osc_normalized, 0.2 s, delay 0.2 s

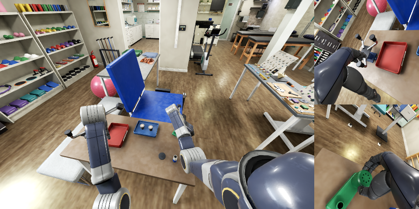R 496 -391 869, 1 0 -100, -65 -76 0, 37, tips 15 17 124, 23 70 125, 7 69 124, -10 43 56, -22 42 51. L 547 102 1078, 0 0 -100, -94 -34 0, 96, tips 15 12 123, 21 -106 124, 4 -106 125, -13 -107 122, -28 -104 102. Base. Camera 112 -29 1557, 71 -27 -65, -35 -94 0

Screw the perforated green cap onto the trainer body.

[-0.002, 0.005, -0.002, 0.004, -0.007, -0.185, 0.52, 0.000, 0.000, 0.000, 0.000, 0.000, 0.000, 0.000, 0.000, 0.000, 0.000, 0.000, 0.000, 0.000, 0.000, 0.000, 0.000, 0.000, 0.000, 0.000, 0.000, 0.000, -1.00, 0.000, 0.000, 0.000, 0.000, 0.000, 0.000, 0.000, 0.000, 0.000, 0.000, 0.000, 0.000, 0.000, 0.000, 0.000, 0.000, 0.000, 0.000]
